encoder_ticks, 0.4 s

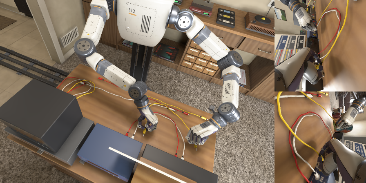R joints 71 -3 -91 70 50 -46 -22, 580 201 842, 57 -9 -82, -6 99 -15, 2, tips 17 35 106, 18 57 108, 6 45 62, -10 43 56, -22 42 51. L joints 15 67 -20 85 107 -46 -99, 570 450 849, 56 11 -82, -28 96 -6, 1, tips 18 -34 106, 18 -57 108, 6 -44 63, -10 -43 56, -22 -42 51. Torso joints 681. Camera 916 187 1572, -60 -10 -79, -30 95 10
2851,2009,1008,2849,2617,1526,1793,2,17,35,106,18,57,108,6,45,62,-10,43,56,-22,42,51,2219,2805,1819,3019,3263,1530,922,1,18,-34,106,18,-57,108,6,-44,63,-10,-43,56,-22,-42,51,681

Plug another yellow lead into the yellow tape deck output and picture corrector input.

2859,1982,1008,2811,2607,1459,1844,0,18,41,103,19,50,104,7,45,63,-10,43,56,-21,41,51,2424,2670,1773,2761,3293,1245,694,0,19,-48,100,21,-44,100,6,-45,63,-10,-43,56,-21,-42,51,681
